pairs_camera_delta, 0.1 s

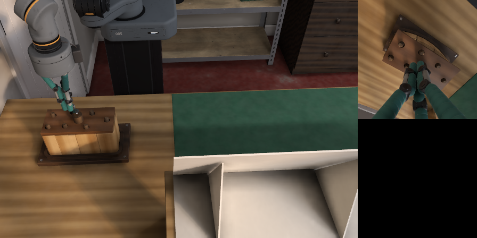R -311 -37 998, 1 70 71, 21 -70 68, 2. Base. Camera 1718, -1 -69 -73

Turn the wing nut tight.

position x=+24 y=-10 z=+9 rotation rx=+0.5 ry=+0.0 rz=-0.1 grip=-2 | base forward=+0 left=+0 turn_left=+0.0
